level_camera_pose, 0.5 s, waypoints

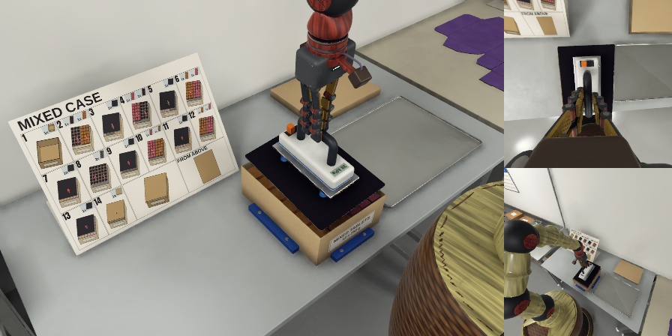R 120 531 674, 2 99 11, 79 -9 60, 17. Base. Camera 778, -1 69 72, 100 1 0
R530633419502599511579491560017 B500500500

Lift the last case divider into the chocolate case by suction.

R530636417503600509579493560009
